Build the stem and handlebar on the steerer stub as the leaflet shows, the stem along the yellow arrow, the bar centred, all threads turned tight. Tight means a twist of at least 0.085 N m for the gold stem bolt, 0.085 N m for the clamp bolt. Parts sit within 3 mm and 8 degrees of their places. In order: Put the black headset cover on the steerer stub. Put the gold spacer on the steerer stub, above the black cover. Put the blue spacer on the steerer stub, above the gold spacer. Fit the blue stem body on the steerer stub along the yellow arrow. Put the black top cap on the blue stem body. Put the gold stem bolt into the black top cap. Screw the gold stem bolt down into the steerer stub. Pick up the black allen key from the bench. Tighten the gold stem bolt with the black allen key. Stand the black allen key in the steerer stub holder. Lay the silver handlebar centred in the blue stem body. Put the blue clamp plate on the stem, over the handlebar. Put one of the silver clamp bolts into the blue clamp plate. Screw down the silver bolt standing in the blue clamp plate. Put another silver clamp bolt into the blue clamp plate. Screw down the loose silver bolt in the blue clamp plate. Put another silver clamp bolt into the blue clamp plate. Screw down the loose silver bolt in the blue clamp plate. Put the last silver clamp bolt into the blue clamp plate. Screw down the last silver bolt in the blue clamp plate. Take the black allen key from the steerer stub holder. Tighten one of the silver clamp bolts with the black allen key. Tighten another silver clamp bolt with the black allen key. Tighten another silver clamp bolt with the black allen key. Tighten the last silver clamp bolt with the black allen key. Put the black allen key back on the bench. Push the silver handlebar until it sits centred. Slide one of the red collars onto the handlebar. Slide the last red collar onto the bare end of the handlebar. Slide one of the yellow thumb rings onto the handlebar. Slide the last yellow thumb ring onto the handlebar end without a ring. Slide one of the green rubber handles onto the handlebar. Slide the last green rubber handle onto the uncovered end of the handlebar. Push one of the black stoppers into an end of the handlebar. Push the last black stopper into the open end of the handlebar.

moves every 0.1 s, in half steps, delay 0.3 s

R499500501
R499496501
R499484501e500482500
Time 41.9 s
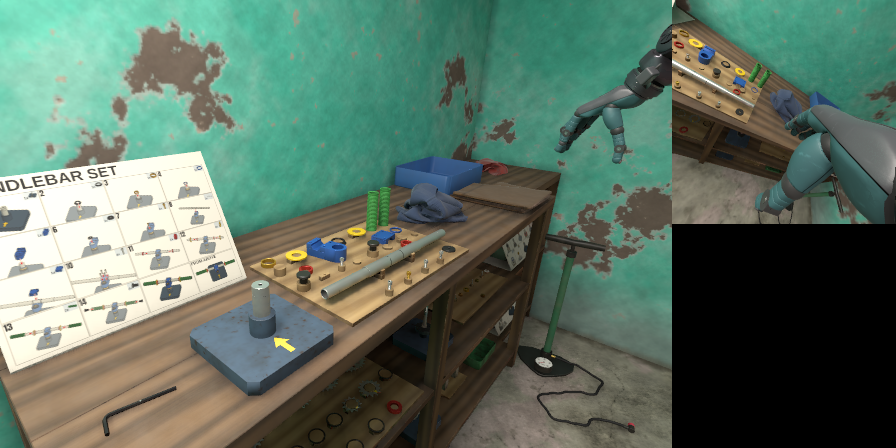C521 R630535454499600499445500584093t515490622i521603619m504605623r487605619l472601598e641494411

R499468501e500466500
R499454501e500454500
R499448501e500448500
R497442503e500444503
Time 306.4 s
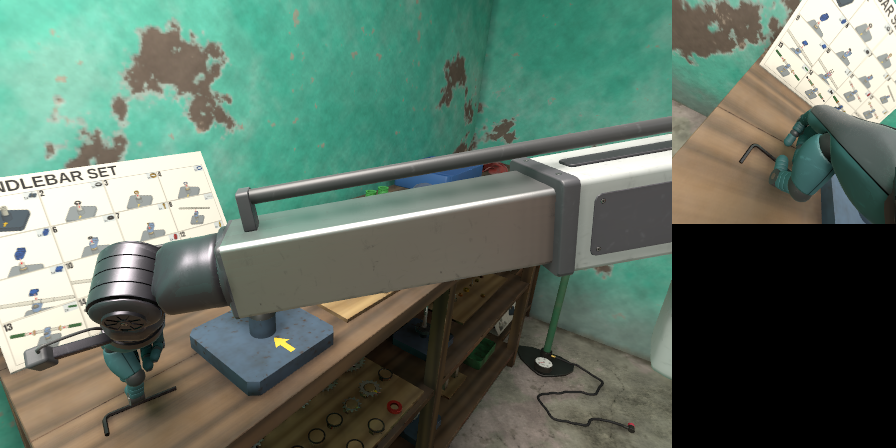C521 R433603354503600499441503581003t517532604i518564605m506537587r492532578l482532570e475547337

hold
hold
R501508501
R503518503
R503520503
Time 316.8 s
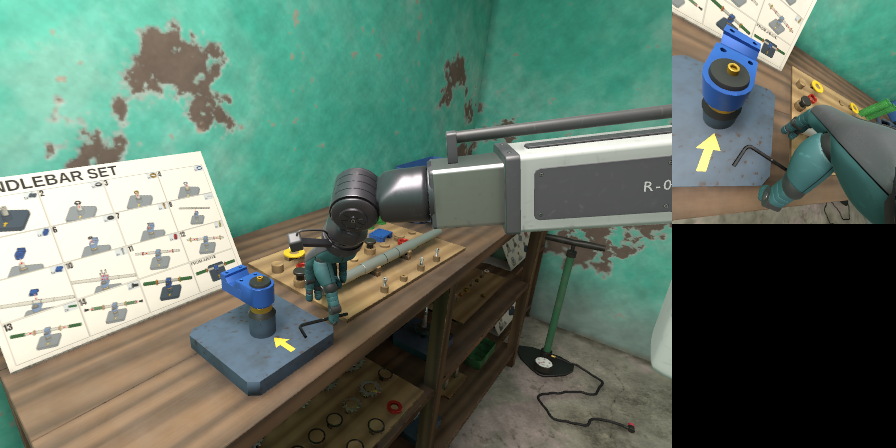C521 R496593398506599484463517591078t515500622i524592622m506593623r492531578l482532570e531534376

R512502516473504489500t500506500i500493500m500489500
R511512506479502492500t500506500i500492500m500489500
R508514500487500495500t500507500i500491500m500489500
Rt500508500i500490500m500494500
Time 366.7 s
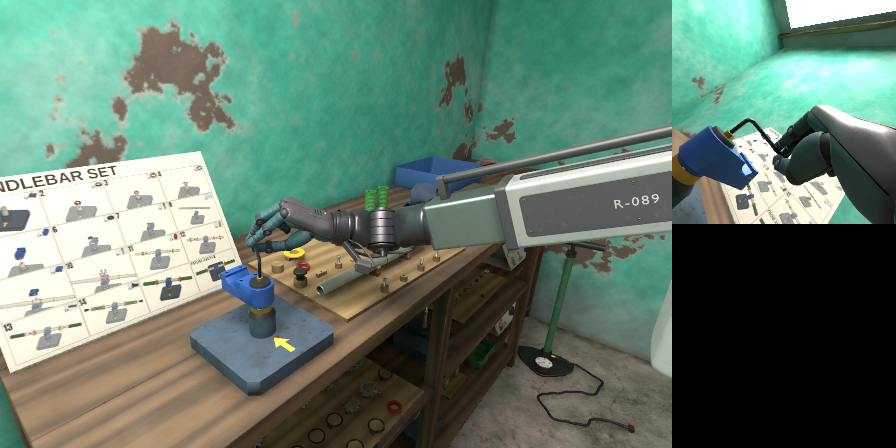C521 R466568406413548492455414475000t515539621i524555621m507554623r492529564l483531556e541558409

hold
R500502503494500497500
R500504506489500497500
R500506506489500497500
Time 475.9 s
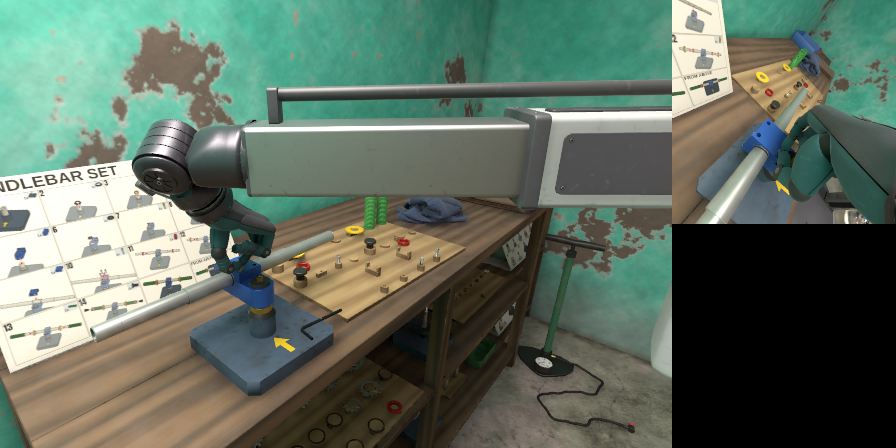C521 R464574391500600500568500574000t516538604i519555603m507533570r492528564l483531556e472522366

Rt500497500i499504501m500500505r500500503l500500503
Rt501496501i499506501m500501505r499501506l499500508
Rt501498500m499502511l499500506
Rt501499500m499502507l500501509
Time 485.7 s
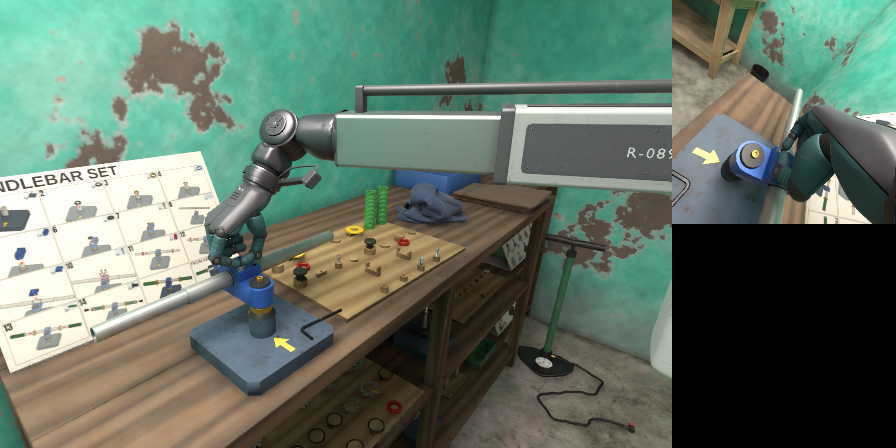C521 R462574392502600499414501449000t518538604i520555603m506534583r491531575l483531566e509522399

R503502500503610500500m501499496r500499496l500500496
R501502499503608500500m500499496r500499496
R501502499503610500500m500499496r500499496
R500502497501610499500m500499496r500500496l500500498
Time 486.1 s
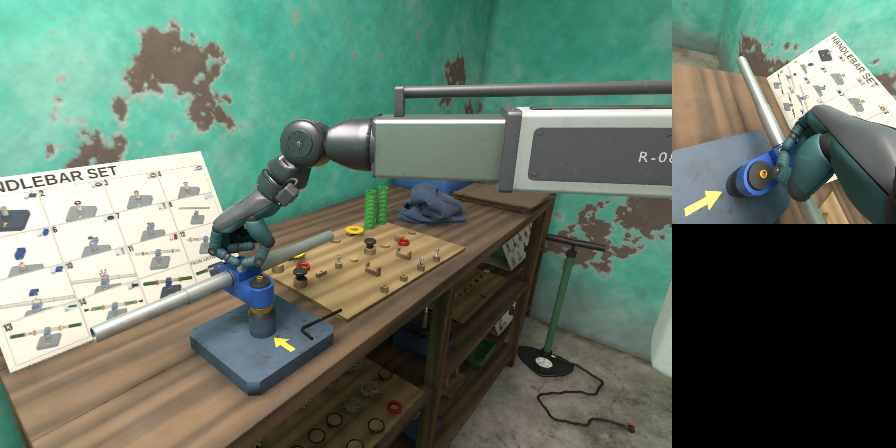C521 R463574392502600498404502530000t518538604i519555603m507533578r492529571l484530560e514522380

R499502499501610499500
R499502499501610499500m500500497r500500496
R497502500503610497500
R497502500503610497500
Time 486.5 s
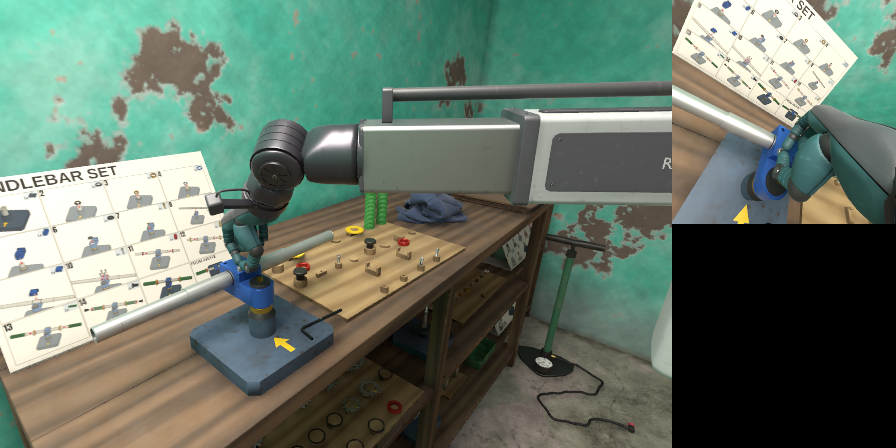C521 R464574392501600498457502590000t517538604i519555603m507531573r492529566l483531557e501522365

R497502500500612497500
R496502501500604497500t501504498i501497498m500501499
R497502503500564497500t500501499i500499499m500501500r500500499
Rt500499500i500501500m500500501r500500501
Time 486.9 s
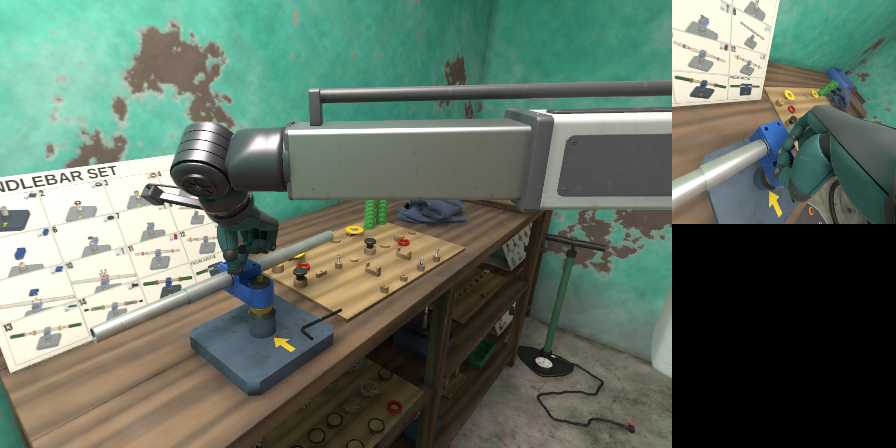C521 R464574391500600499528501596000t517538604i519555603m507532571r492528565l483531556e485522362

Rm500499501r500500501
R500500503t500498500r500500499
Rt500498501i499501501r500500499
Rt500496501i499503501
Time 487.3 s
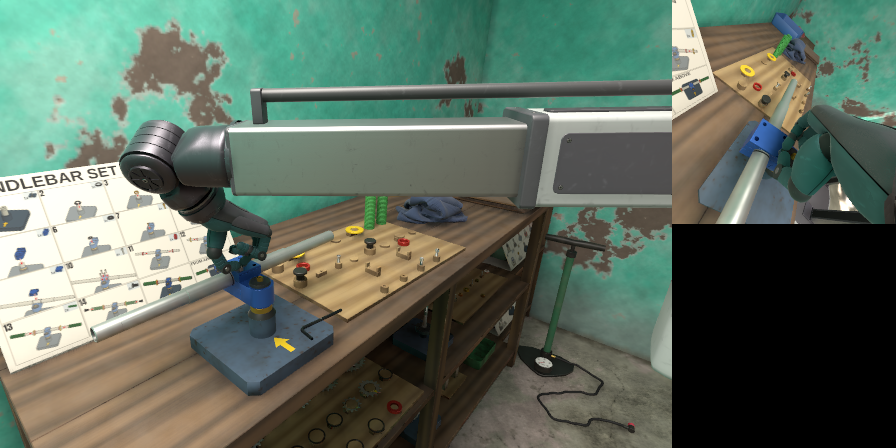C521 R464575391501600500571500571000t516538604i519555603m507532571r492528565l483531556e472522366

Ri499505501
Rt500498500
Rt501500499i500504500m500502505r500500503l500499504
R501500504500494500500i500502500m500501506r499502509l500500508
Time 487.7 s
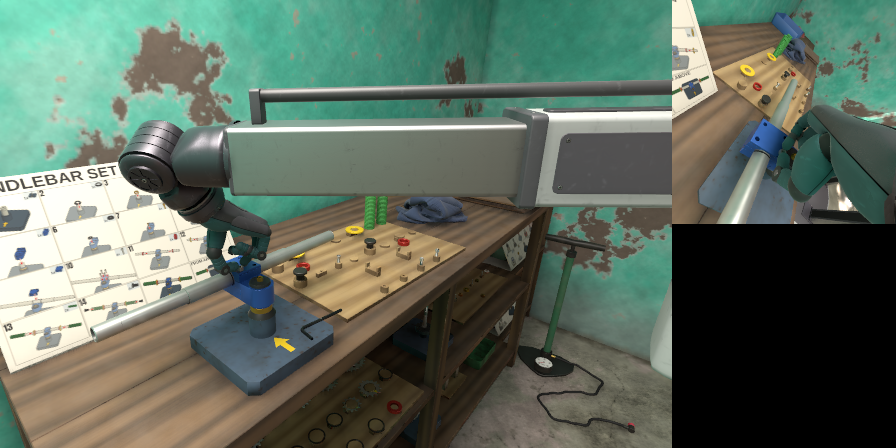C521 R463575391501600499570500571000t516535604i519557604m507531571r492528565l483531556e471522366

R501500504500456500500m499503512l500500507
R503500503499412501500r500501505l499502509
R506498503499394501500m499503507r500501503
R504498504500390500500m500501503r500501503l500501505
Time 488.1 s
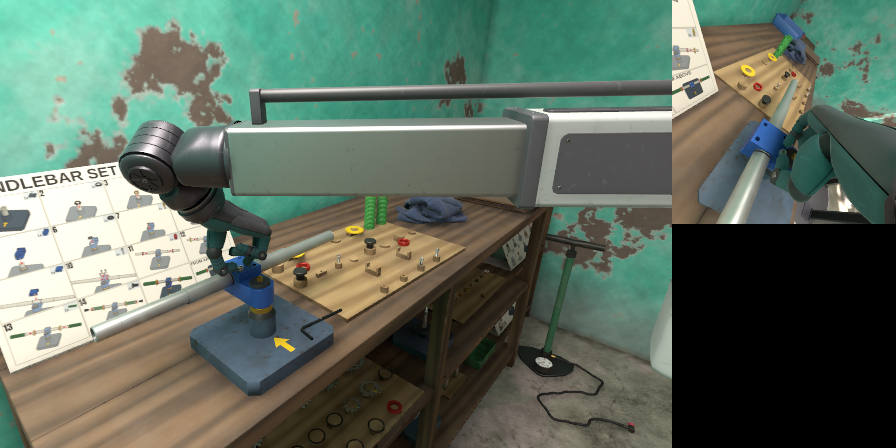C521 R463575391501600499566500575000t517534604i519562604m507533576r492529571l483530561e474522365

R501498504501388501500m500501503r500501503
R501500504500390503500m500501503l500501502
R500500506498390504500m500501502l500501502
R498498507498390504500
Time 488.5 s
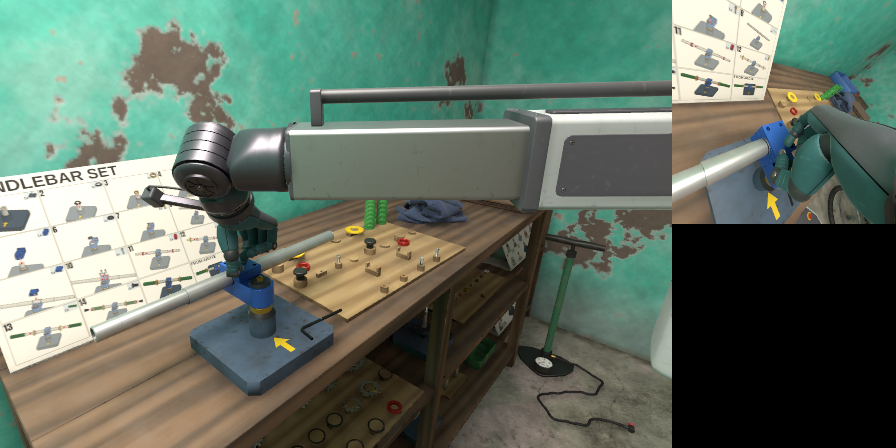C521 R464575391502600499493502600000t517534604i519562604m506535584r492531577l482531568e497522363

R500498506500390503500
R498498507499390501500
R497498508497390503500
R496498507496390504500
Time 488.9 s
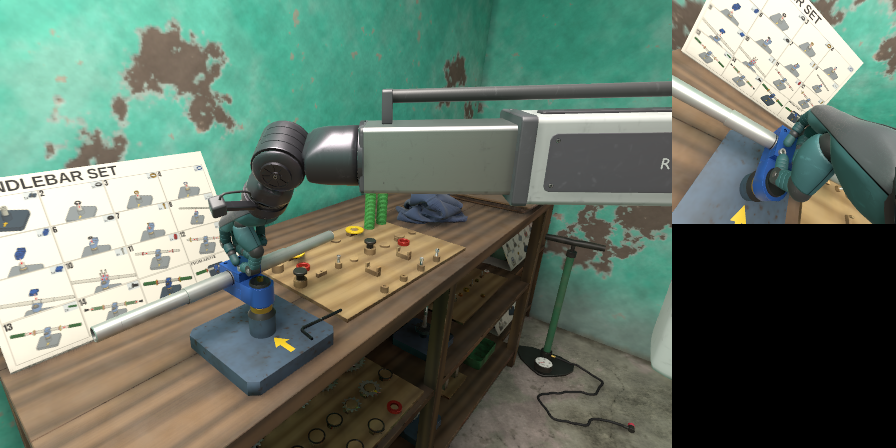C521 R463575392503600499421502561000t517534604i519562604m506536587r492531578l482532570e512522376

R496498504497390503500
R493496501496390501500
R494496500496390501500
R494498500496396501500
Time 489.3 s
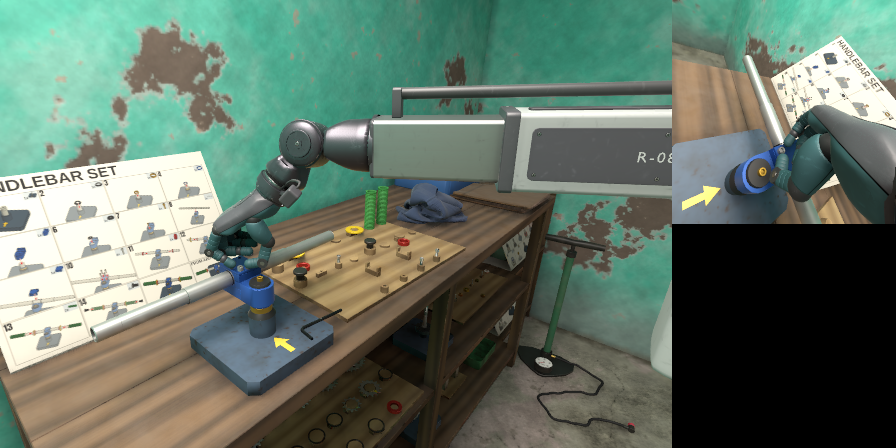C521 R463575392502600500402502483000t517534604i519562604m506536587r492531578l482532570e511522395

R496498501496434501500
hold
hold
R501498501499500499500
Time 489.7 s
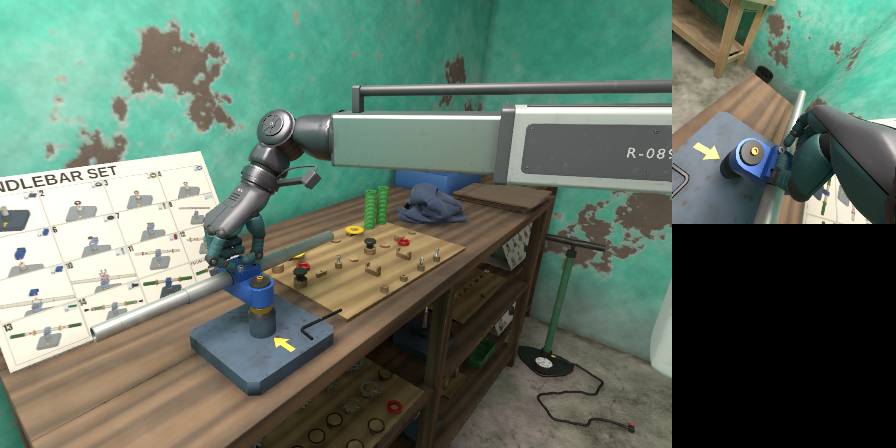C521 R461575392500600500441500419000t517534604i519562604m506536587r492531578l482532570e497522408

hold
hold
R503500500
R507500499t500501500i500499500
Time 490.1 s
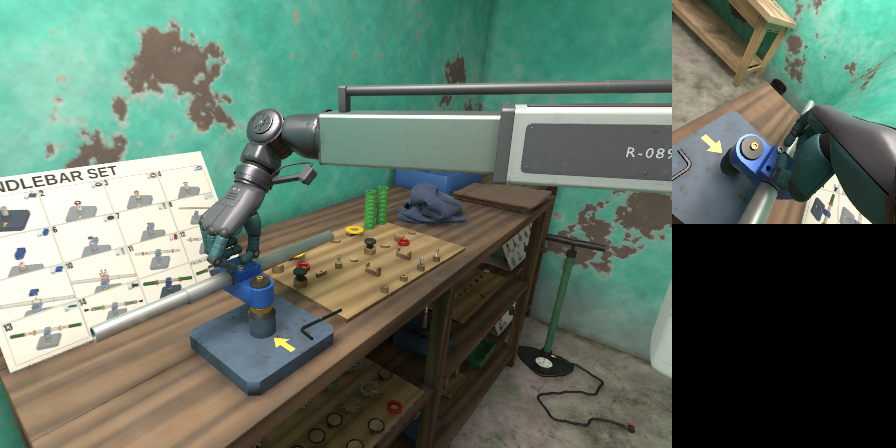C521 R461574392500600499445499417000t517534604i519562604m506536587r492531578l482532570e497522408

Rt500505500i500496499
R503498500
Ri500496499
Rt500500501i500496499
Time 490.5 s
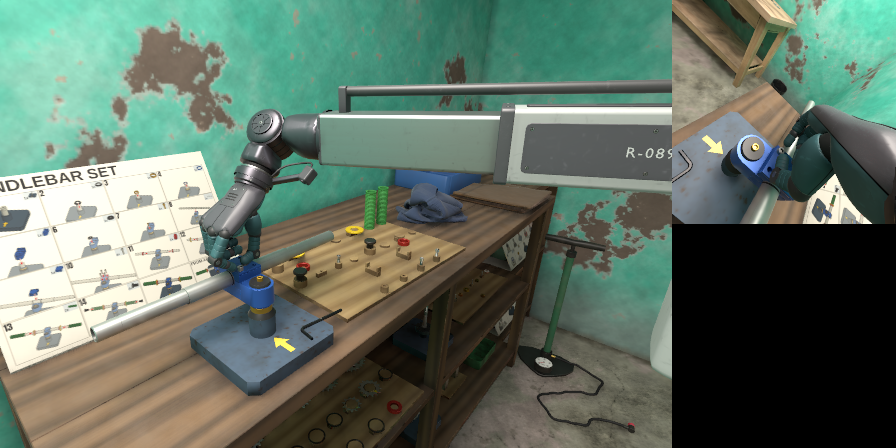C521 R462574392501600499445499417000t517534604i519562604m506536587r492531578l482532570e497522408

Rt500497500i500496500
Ri500496500
Rt500501499i500499500
R501500504500508500500t501505498i501498498m500499498r500500497l501500499
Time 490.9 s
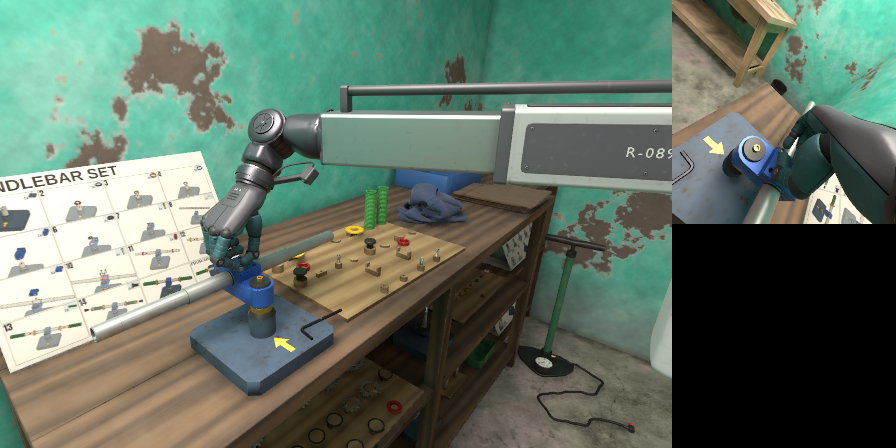C521 R462574391501600499445499417000t517537604i519556603m506536587r492531578l482532570e497522408

R501500504501546499500t501507497i501497497m500498496r500499496l501499496
R503500503501588499500i501496498m500498496r500499496l502499496
R506500503500606500500m500498496r500499496l502499496
R504500502501610501500m500498496r500499496l502500496
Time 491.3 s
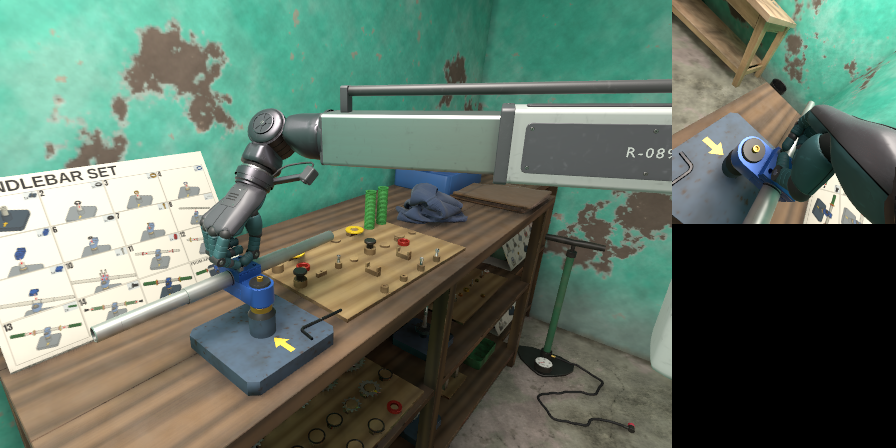C521 R462574392501600499439500421000t518538603i520555603m506535586r492531577l482532569e501522406

R506502500501610501500m500498496r500499496l501499496
R504502499501610501500m500499496r500499496l501499496
R503502497503608500500m500499496r500499496l500499496
R501502499503608500500m500499496r500499496
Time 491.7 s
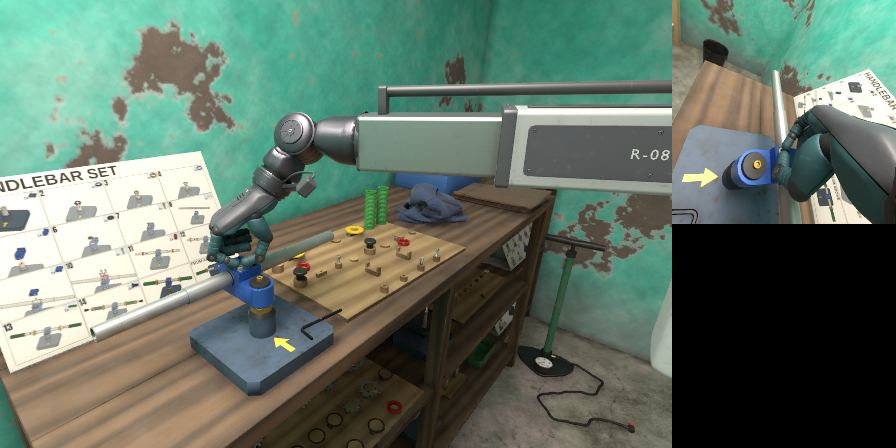C521 R463574392502600499401502488000t518538604i520555603m506533581r492530573l484531564e514522390

R501502499503610500500m500499496r500499496
R500502497503612500500m500500496r500499496l500501498
R499502499503610500500
R497502500501610499500
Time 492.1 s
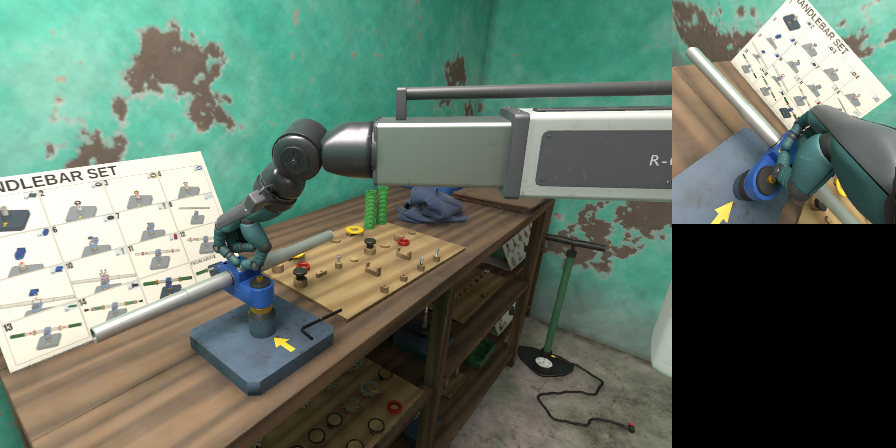C521 R464575392502600498424503565000t517538604i520555603m507531576r492528568l483530559e510522371

R497502500500610497500m500501498r500501498
R497502500502610496500
R497502500502612496500
R496502501500604497500t501503498i500497498m500500499r500500498
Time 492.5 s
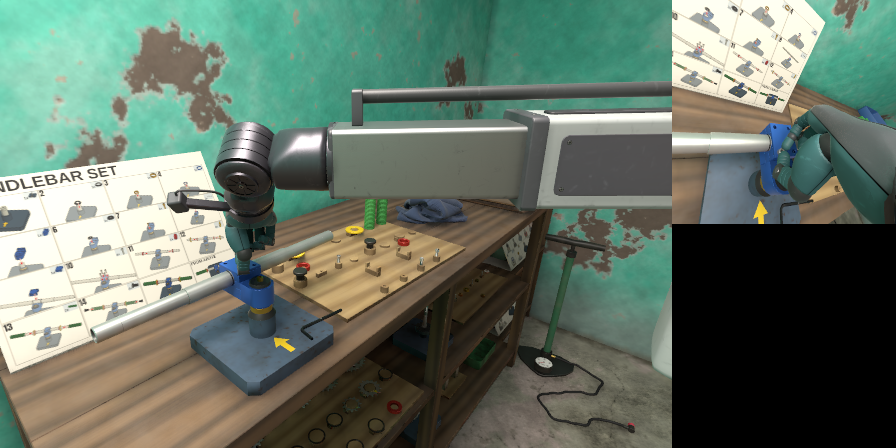C521 R464575391500600498498502600000t517538604i520555603m507532573r492528566l483531557e491522362

R497502503500564497500t500501499i500499499m500499500r500500499
Rt500499500i500501500m500500501r500499500
Rm500500501r500500501
Rt500498500
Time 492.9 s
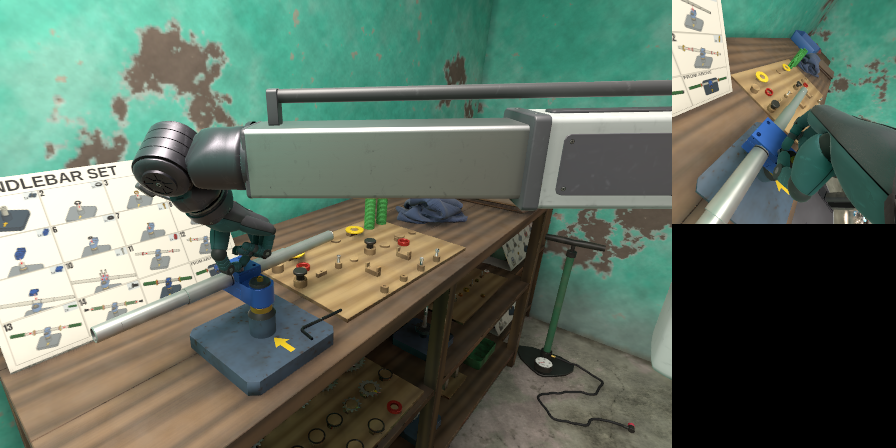C521 R464575390501600500568500573000t517538604i520555603m507532571r492528565l483531557e472522366

R500500503i500501501
Rt500496501i500504501
Rt500496501i499505502
Rt500498500
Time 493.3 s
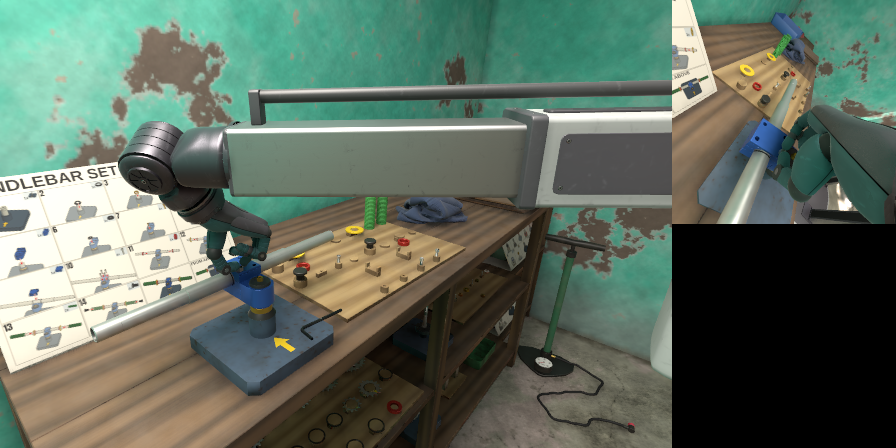C521 R464575391501600499571499571000t517537603i520556603m507532572r493528566l483531557e471522366

Ri499503501m500501507r499500503l500500506
R503498503500494500500t501501500m500502509l499500505
R501500504499454501500i500501499m500502509r499502506l499501509
R501500504499412501500i500500499m500502507r500502506
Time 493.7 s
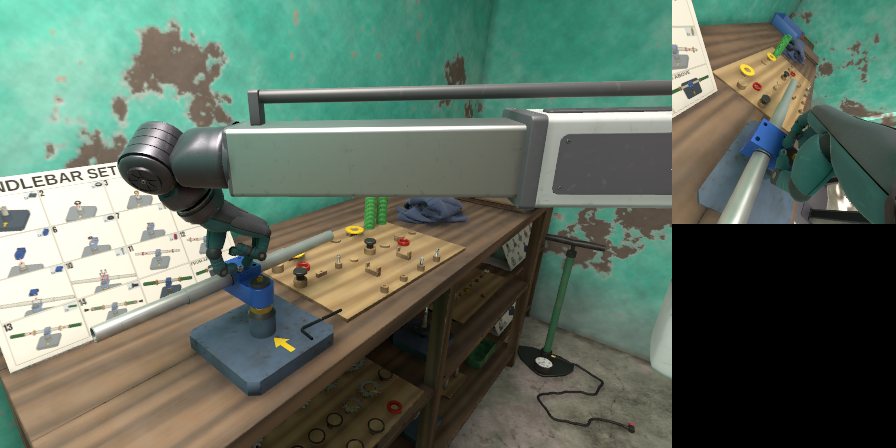C521 R463575391502600499571499571000t516533604i519560605m507532572r493528566l483531557e471522366

R503498503500394500500m500502506r500501505
R503498503500390500500m500501503r500501503
R501500504500390503500m500501503r500501503l500501502
R500500506498390504500l500501502
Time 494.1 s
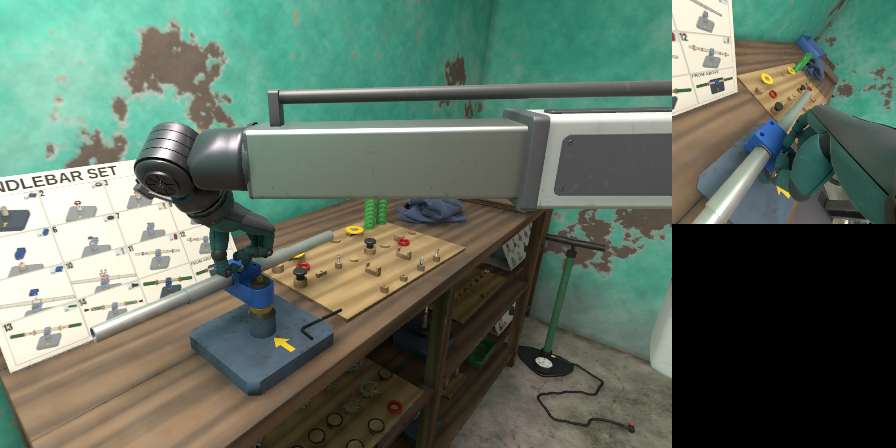C521 R464575391502600499543501590000t517534604i519562604m507534582r492530573l482531565e479522363

R500498503498390504500l500501504
R500498503500390503500
R498498504500388503500l500500501
R498498504497390503500l500500501
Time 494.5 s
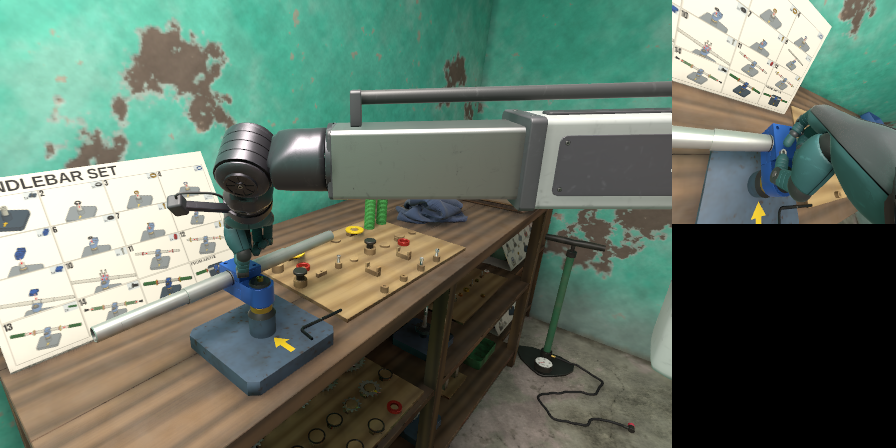C521 R463575392503600499453502588000t517534604i519562604m507536586r492531577l482532568e506522368

R500498506497390503500
R497498506497390503500
R496498504496390501500
R497498503496390501500
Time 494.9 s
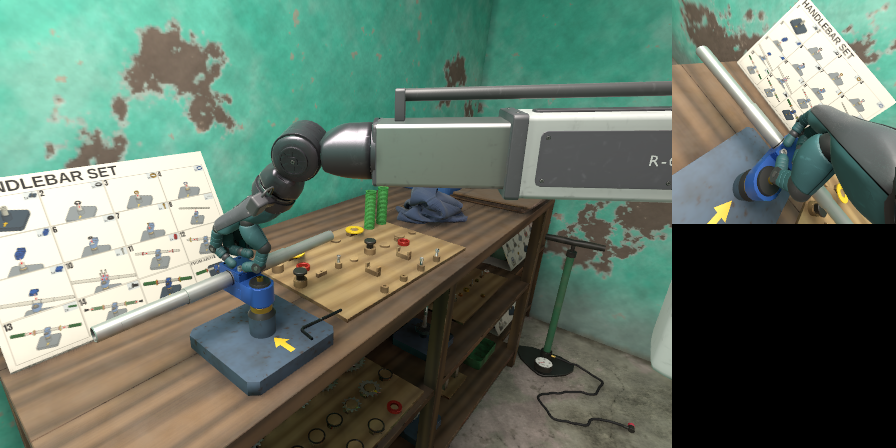C521 R463575391503600500403503524000t517534604i519562604m507536586r492531578l482532570e514522385

R499498501496390501500
R499498501496396501500
R499498501496436501500
R500498503496478498500
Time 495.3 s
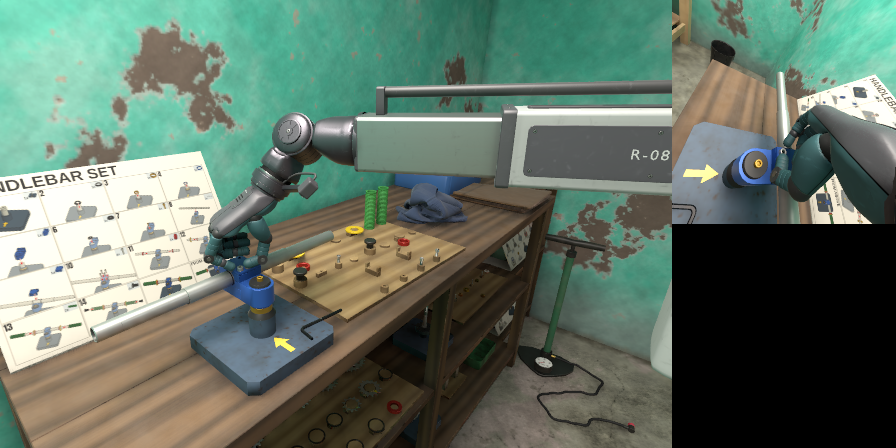C521 R462575392502600501417502444000t517534604i519562604m507536586r492531578l482532571e504522403

hold
R500498503
Rt500502500i500499500
Rt500505500i500496499
